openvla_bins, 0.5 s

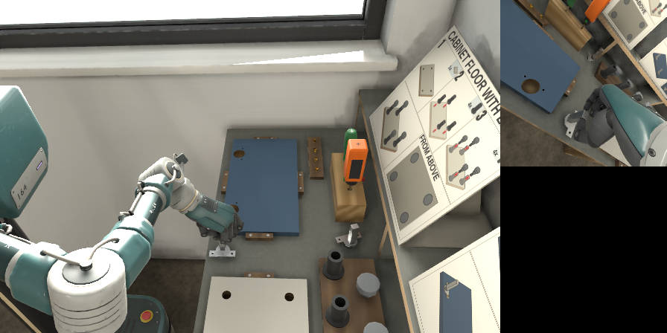R -68 168 958, 5 78 63, 100 0 -7, 10, tips 17 29 107, 17 64 108, 6 43 74, -9 40 66, -21 39 60. Base. Camera 851, -6 -71 -70

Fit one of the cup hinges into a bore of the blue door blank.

128 128 128 128 128 128 15 128 129 128 129 125 127 128 128 128 128 128 128 128 128 128 128 128 128
